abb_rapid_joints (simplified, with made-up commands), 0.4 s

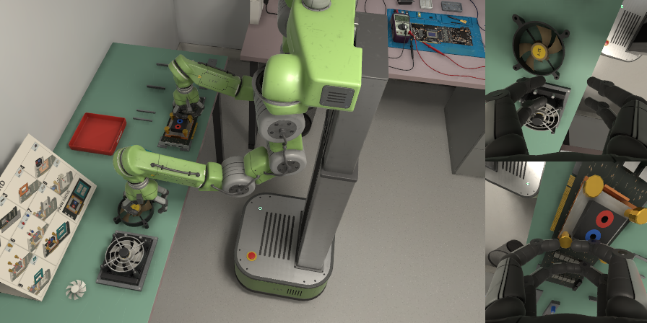R joints -7 -4 22 95 118 145 102, 455 -170 42, 3 -7 -100, 90 43 0, 14, tips 20 -15 131, 18 15 131, -18 5 129, -18 -5 129. L joints 15 -10 50 79 105 165 104, 458 298 115, 0 0 -100, -97 -24 0, 61, tips 18 38 141, 18 -38 140, -18 -39 140, -18 39 140. Torso joints 740. Base. Camera 43 892 1295, 11 -57 -82, -98 -18 0
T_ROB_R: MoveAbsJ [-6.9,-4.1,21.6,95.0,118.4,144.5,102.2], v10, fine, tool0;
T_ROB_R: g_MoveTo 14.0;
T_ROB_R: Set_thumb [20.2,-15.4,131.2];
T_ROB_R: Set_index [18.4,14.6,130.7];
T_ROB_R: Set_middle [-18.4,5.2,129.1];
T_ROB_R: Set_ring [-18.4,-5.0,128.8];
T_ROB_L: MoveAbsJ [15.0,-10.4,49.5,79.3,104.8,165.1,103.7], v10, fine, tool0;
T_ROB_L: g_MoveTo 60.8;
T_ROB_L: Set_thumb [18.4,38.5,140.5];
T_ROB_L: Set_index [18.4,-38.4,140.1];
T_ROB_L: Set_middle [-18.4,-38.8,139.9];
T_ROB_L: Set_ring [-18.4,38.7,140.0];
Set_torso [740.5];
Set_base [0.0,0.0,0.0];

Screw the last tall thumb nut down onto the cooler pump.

T_ROB_R: MoveAbsJ [-7.0,-3.7,20.2,95.9,116.8,146.4,112.9], v20, fine, tool0;
T_ROB_R: g_MoveTo 0.0;
T_ROB_R: Set_thumb [19.1,8.7,114.0];
T_ROB_R: Set_index [17.4,-18.5,103.5];
T_ROB_R: Set_middle [-18.4,-22.9,103.1];
T_ROB_R: Set_ring [-18.4,23.0,103.8];
T_ROB_L: g_MoveTo 61.2;
T_ROB_L: Set_thumb [18.4,38.6,140.5];
T_ROB_L: Set_index [18.4,-38.4,140.2];
T_ROB_L: Set_middle [-18.4,-38.7,139.7];
T_ROB_L: Set_ring [-18.4,39.0,140.1];
